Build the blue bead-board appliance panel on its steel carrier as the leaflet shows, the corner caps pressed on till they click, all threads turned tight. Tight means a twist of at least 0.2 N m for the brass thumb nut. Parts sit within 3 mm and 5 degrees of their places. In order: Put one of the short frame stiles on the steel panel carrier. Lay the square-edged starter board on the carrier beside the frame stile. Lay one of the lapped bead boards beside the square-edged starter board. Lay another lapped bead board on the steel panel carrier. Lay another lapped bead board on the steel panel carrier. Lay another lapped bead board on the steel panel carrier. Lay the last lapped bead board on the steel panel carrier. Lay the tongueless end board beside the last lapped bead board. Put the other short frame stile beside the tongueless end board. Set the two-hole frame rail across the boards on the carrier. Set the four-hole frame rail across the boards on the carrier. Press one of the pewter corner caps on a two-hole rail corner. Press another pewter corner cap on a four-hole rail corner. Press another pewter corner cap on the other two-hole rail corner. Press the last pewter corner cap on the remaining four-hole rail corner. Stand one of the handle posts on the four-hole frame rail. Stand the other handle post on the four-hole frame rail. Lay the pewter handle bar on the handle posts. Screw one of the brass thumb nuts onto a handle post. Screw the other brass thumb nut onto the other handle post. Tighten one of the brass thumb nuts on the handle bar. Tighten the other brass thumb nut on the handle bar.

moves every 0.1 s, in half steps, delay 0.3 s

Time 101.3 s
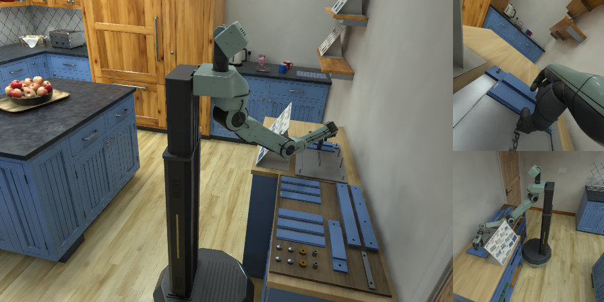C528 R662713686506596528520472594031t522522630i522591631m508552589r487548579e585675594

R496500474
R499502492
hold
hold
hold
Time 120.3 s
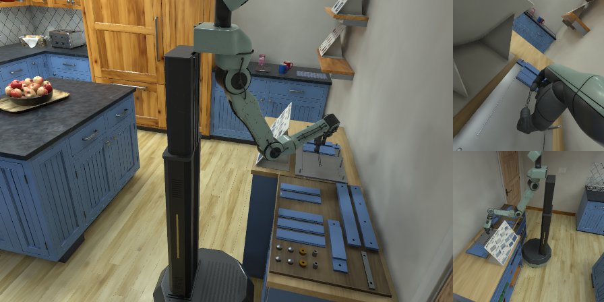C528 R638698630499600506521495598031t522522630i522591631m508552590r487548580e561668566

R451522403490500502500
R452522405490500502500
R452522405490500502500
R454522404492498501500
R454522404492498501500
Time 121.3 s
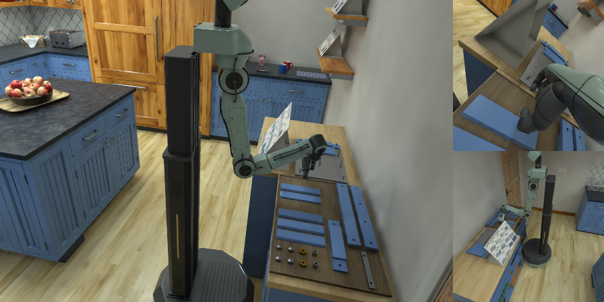C528 R612710578499600494520506598031t522522630i522591631m508552590r487548580e531680549

hold
hold
hold
R500520500
R500538500500500502500
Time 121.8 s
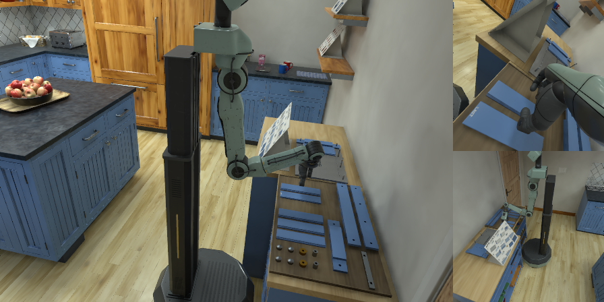C528 R608711570499600493520507598031t522522630i522591631m508552590r487548580e527680548

R498544500
R500540500
R500532500
R500524500
R500512500
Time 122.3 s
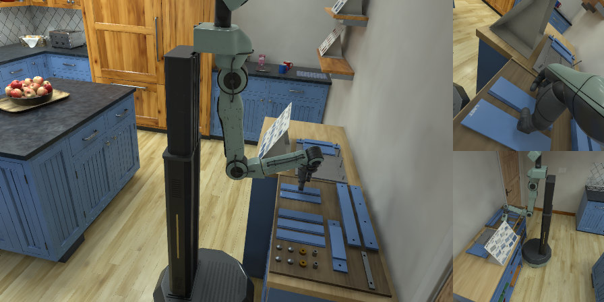C528 R608719570498600493520507598031t522522630i522591631m508552590r487548580e525680548

R500504500
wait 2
Rt500504499i500496499
Rt501505499i501495499
hold
Rt500499500i500499500
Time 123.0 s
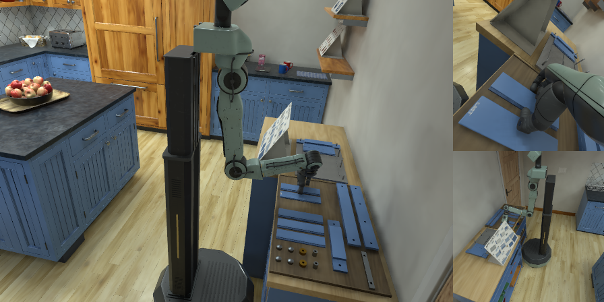C528 R608724570498600493520507598030t522522630i522590631m508552590r487548580e524680548

Rt499500500i500497499m500500499r500500499
Rt500504500i501494498m500500496r500500497
Rt500507499i501492497r500500496
Rm500500496
Rt501509497i501492498m500500496r500500497
Rm500500496r500500497
Rt501509497m500500496r500500497
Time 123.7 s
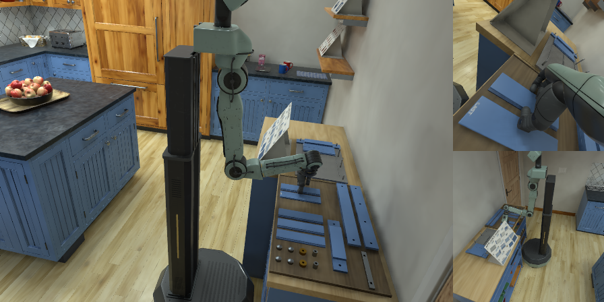C528 R608724570498600493520507598025t522524630i523585630m508552586r487548577e524680548

Rm500500496r500501497
Rm500500496r500501497
R500486502
R503462508m500501497r500501497
R514450526
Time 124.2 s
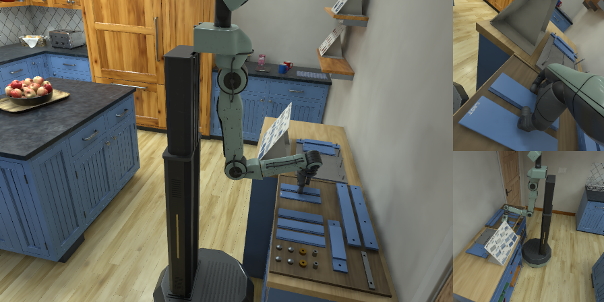C528 R608724570498600493520507598025t522525629i522585630m508552581r487549572e524680548

R532452556
R544466580m500501499r500501498
R550482591
R552494595500502500500
R552496595
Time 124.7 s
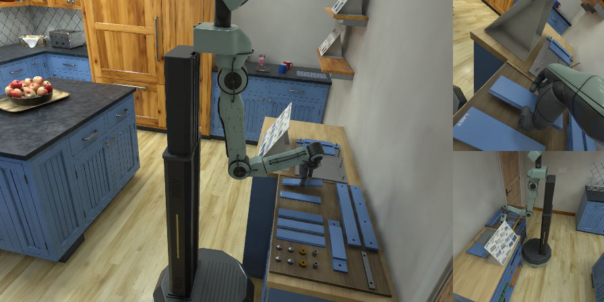C528 R613713579498600493520508598025t522525629i522585630m508553576r487550569e533679550

R551498597
R550500595502500500500
R552500595
R553500597
R552500595
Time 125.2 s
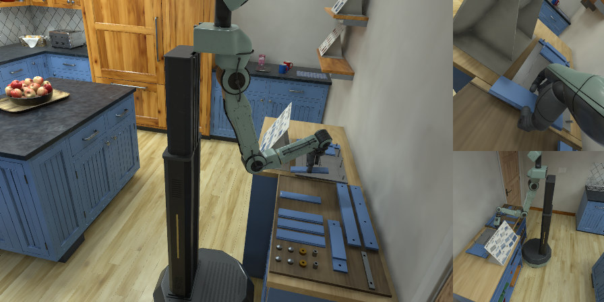C528 R626712603497600492521509597025t522525629i522585630m508554576r487551567e546675557

R552498595
R550500593502502498500
R550502591
R547506586
R540512572
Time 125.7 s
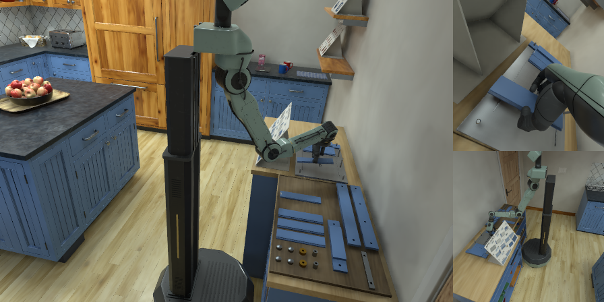C528 R642712632496600491521509597025t522525629i522585630m508554576r487551567e566663573

R534516561
R529522552
R523532541
R514526522
hold
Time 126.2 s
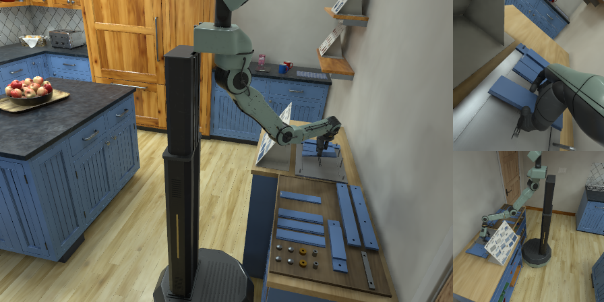C528 R652715651496600491521509597025t522525629i522585630m508554576r487551567e578650584

R502502498
hold
hold
hold
R500498500e498516498
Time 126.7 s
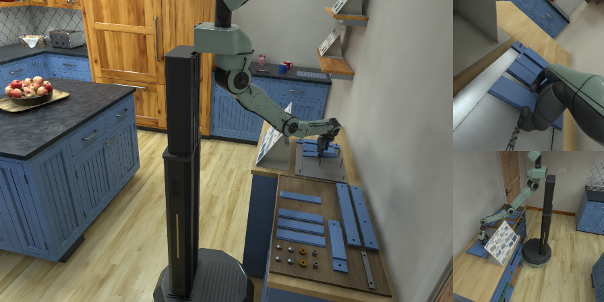C528 R655719657497600492521509597025t522525629i522585630m508554576r487551567e583643589

R500498500e495530497
Re495534497
R500500500e498528498
Re500518500
hold
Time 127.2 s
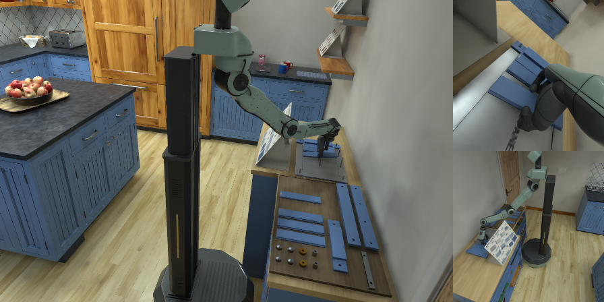C528 R655719657497600492522508597025t522525629i522585630m508554576r487551567e582646588

hold
hold
hold
R502498500504500512500
R504496499508502523500
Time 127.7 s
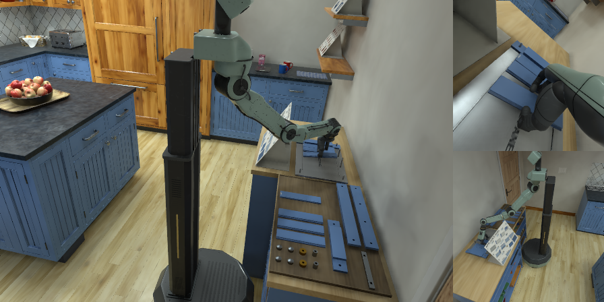C528 R655719657497600492522508597025t522525629i522585630m508554576r487551567e582650588

R504496497507502519500
R500500500504500510500
hold
hold
hold
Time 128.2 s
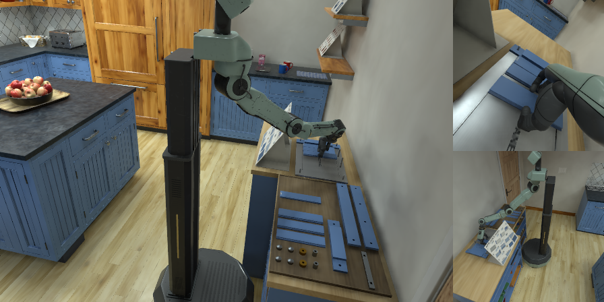C528 R655719657485599496521507597025t522525629i522585630m508554576r487551567e589641589

hold
R502500498
Rt502509496i501492499r500501500
hold
hold
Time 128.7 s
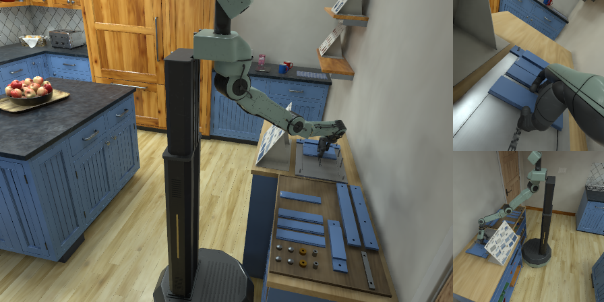C528 R655719657485599497521507598025t522525629i522585630m508554576r487551567e589641589

hold
R500498500
Re493520497
Re493532497
R498502500
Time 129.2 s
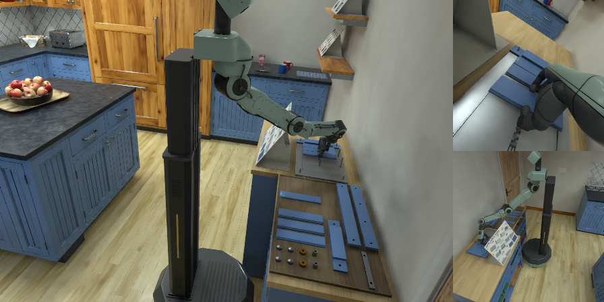C528 R655719657485599497521507598025t523526629i522586632m508554576r487552567e589641589

Re498516498
hold
R500500498
Rt500508498i502490497
hold
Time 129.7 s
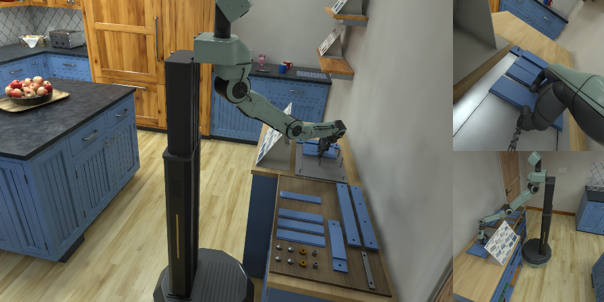C528 R655719657485599497521507598025t523526629i522587632m508554576r487552567e588646588

hold
R502504500506500497500
R502508498509498492500
R501510496
R500510498502500498500
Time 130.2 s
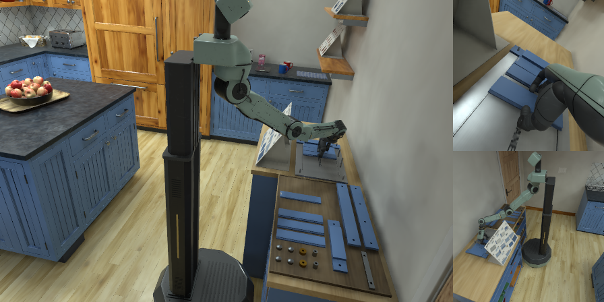C528 R655719657485599497521507598025t523526629i523586632m508554576r487552567e588647588

R498506502
R494504503500500502500
R496502501501500504500
R498504498501500506500
hold
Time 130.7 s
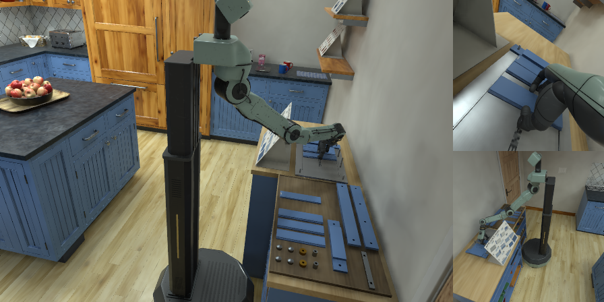C528 R656721657488599501521502598025t523526629i523586632m508554576r487552567e586650586

hold
hold
R496500501502500498500t500504498i500495498
Rt501500500i500499500
R498500502503500495500t500499500i500501500
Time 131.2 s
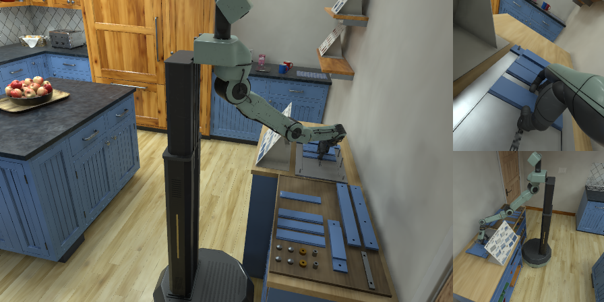C528 R655722657485599501521502598025t522526629i523586632m508554576r487552567e588648587

R498498502507500491500
R499498504510500488500t500498500i500502500
R501498508510500486500i500502500
R502496514510502486500t500497500i500504500m500500501r500499501
R503496518512502486500i500503500
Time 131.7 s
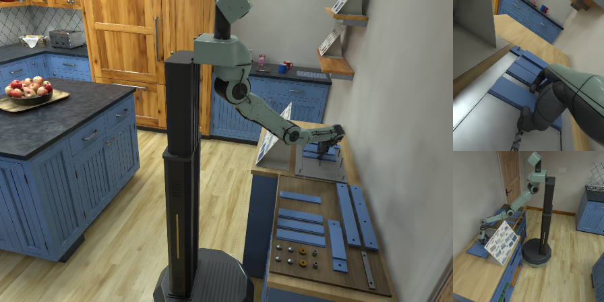C528 R655722658490599505521497598027t522525629i522587632m508554576r487552567e583655584

R503498518510500488500
R503498516507500493500m500499503r500499502
R505498515r500499503
R504500512
R503500508r500500501
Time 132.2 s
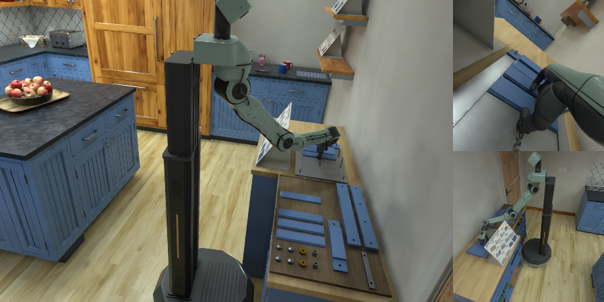C528 R656721662502599514521486597032t522522629i522591632m508554577r487551568e579660583

R501500504
hold
Rt500501500
R499498496m500500501r500500501
R499496494i500499499m500499505r500499504
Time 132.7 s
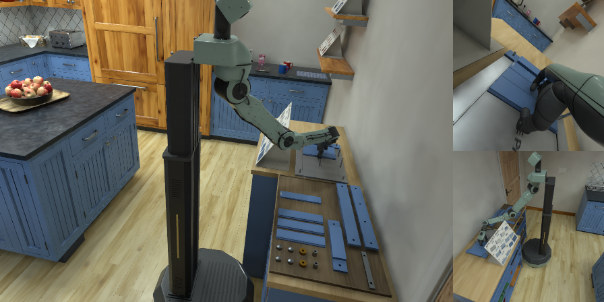C528 R657721665503599515521484597031t522522629i522591632m508553579r487550571e579658584

Rm500499506r500499506
R500498498m500500507r500499506
Rm500500505r500499505
Rm500500504
Rt500501499m500500502
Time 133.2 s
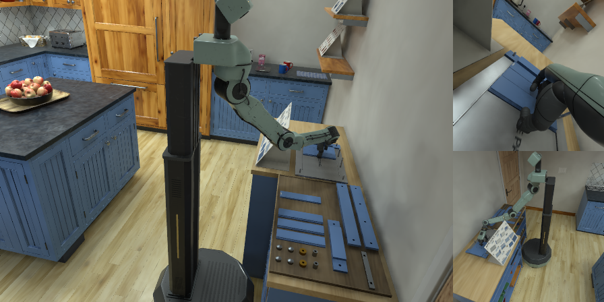C528 R657720664503599515521484597030t522522629i522590631m508552584r487549575e579659584

R500492500r500500501e498492500
R500478500e498480500
R500464500e498468500
R500454500e498464498
R500454500e498464498
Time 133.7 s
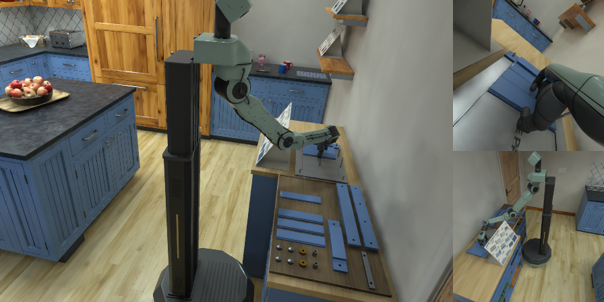C528 R657719664503599515521484597029t522523628i522590631m508552589r487548579e579659584

R500462500e498464500
R500464500e498464500
R500466500e498464500
R500464500e498464500
R500464500e498464500
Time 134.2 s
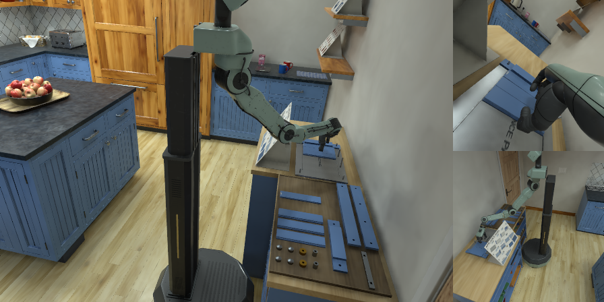C528 R657707664503599515521484597029t522523628i522590631m508552589r487548580e579649584

R500464500e498464500
R500466500e498464500
R500466500e498464500
R500464500e498464500
R500468500e498464500
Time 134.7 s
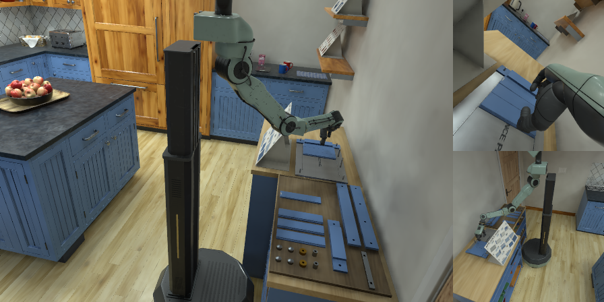C528 R657697664503599515521484597029t522523628i522590631m508552589r487548580e579639584

R500482500e500466500
R500494500e500482500
Re498496498
hold
hold
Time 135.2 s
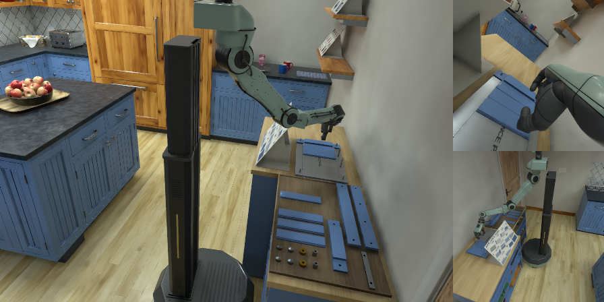C528 R657690664503599515521484597029t522523628i522590631m508552589r487548580e579630584

R490502473t499499501i499501500
R479506445498500500500
R469512422
R463512411496500501500
R459516401494500501500
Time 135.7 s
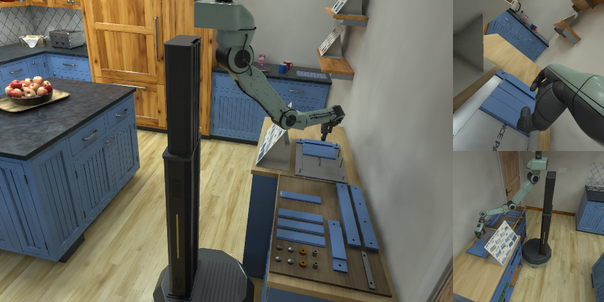C528 R656691660503599515521485597029t522523629i522590631m508552589r487548580e577631582

R459516399494500503500
R459518399494500503500
R459516399494500503500
R459516397492500503500
R459516397492498503500
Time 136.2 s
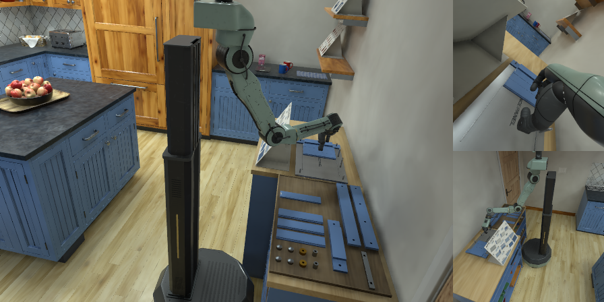C528 R645694635503599512521488597030t521522629i522591631m508552589r487548580e563646568

R459516397492498503500
R459516399492500503500
R459516399490500504500
R459516399490500504500
R461516399492500503500
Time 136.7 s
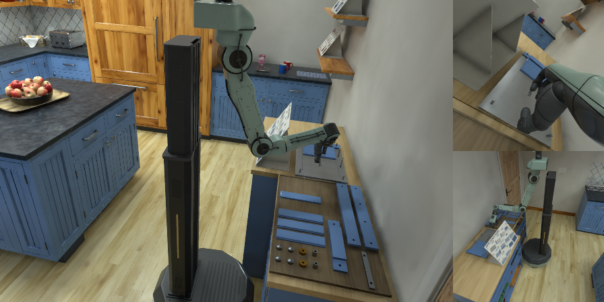C528 R634699607502600507521493598030t521522629i522591631m508552589r487548580e549654556

R461516397492500503500
R459516397492498501500
R459516399492498501500
R459516399492500503500
R459516397492500503500
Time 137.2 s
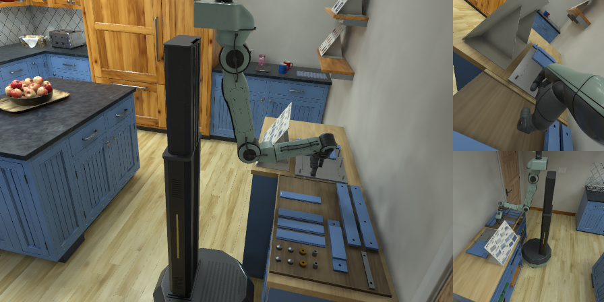C528 R622703578501600501521499598030t521522629i522591631m508552589r487548580e537658549

R459516397492500503500
R459516397492500503500
R459516399
R459516399494500503500
R459514401
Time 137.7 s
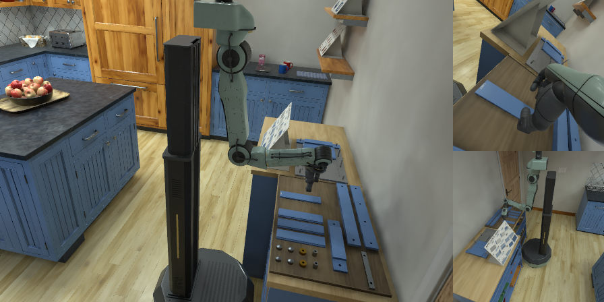C528 R609707548500600496521504598030t521522629i522591631m508552589r487548580e527660544

R463514409
R471512426
R479508445
R489504469
R496502490
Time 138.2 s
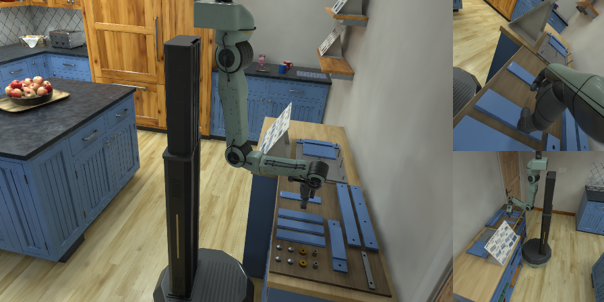C528 R600711525499600494521506598030t521522629i522591631m508552589r487548580e526660541

R500500498
hold
hold
hold
R500518500
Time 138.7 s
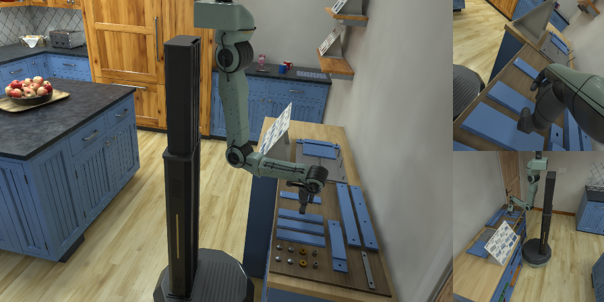C528 R598712519498600493521507598030t521522629i522591631m508552589r487548580e527660540

R500536500
R500542502500498500500
R500538500
R500530500498500498500
R500522500
R498512500
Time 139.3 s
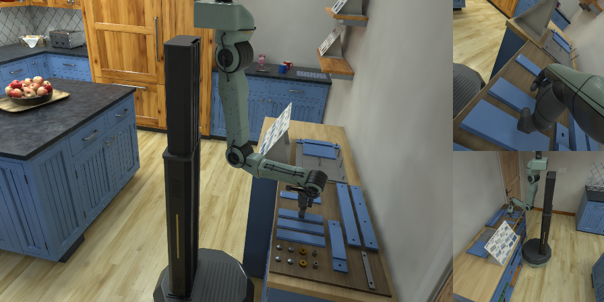C528 R598719519498600493520507598030t521522629i522591631m508552589r487548580e527660540

hold
R500500500
hold
Rt500501499i500498499
Rt501505500i501494500
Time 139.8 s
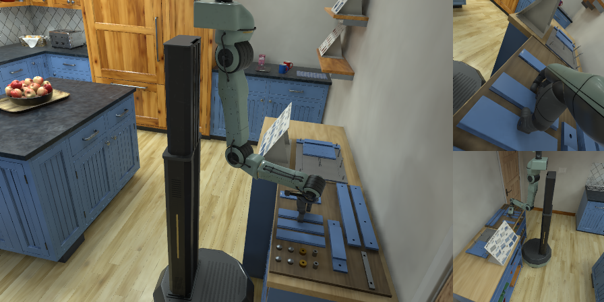C528 R598723519499600492520508598030t521522629i522591631m508552589r487548580e526660540

hold
Ri501495500
Rt500499500i500499499
Rt500502499i500496498m500500498r500500498
Rt500506498i501493497m500500496r500500496
Rt500507498
Rt501509497i501491498m500500496r500500496
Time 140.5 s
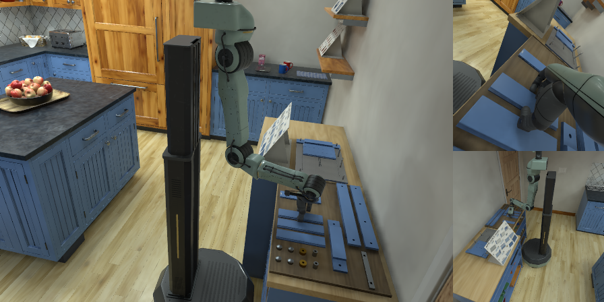C528 R598723519499600492520508598026t522525630i522587631m508552589r487548580e526660540

Rm500500496r500500497
Rr500500497
Rm500500496r500501497
hold
R500496502m500500496r500501497
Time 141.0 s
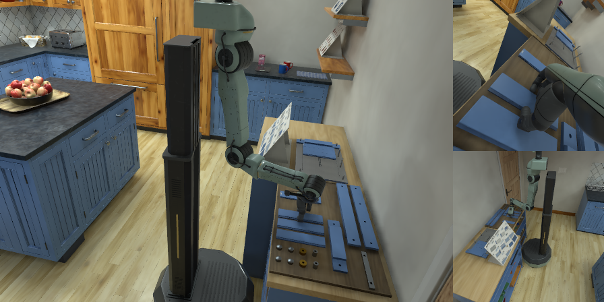C528 R598723519499600492520508598025t522525629i522586630m508552584r487549574e526660540

R503474506
R506452513m500501497r500501497
R519448541
R530458572
R539474591m500501499r500501499
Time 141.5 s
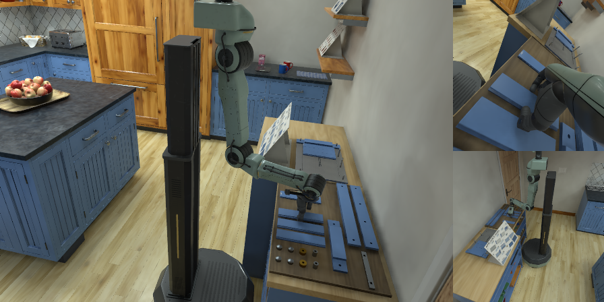C528 R598719520499600492520508598025t522525629i522586631m508553578r487550570e526660541

R543488598
R543496600
R543498600
R545500602
R545500602
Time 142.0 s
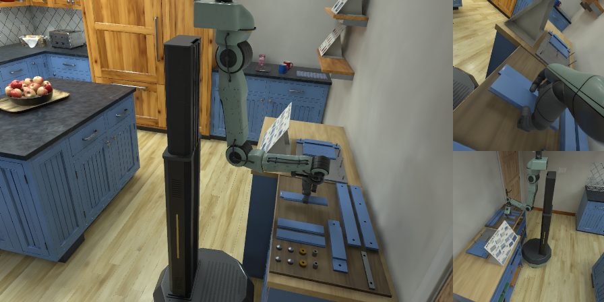C528 R606711539498600491520509598026t522525629i522586631m508554576r487551568e527660543

R543500602504502499500
R545500600
R543500600
R545500600
R545500600
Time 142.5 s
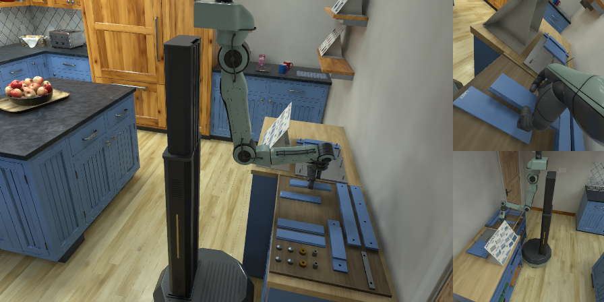C528 R620711569498600492521509597026t522525629i522586631m508554576r487551567e536659548

R543500600502502498500
R543500600
R545498602
R545498602
R545500600
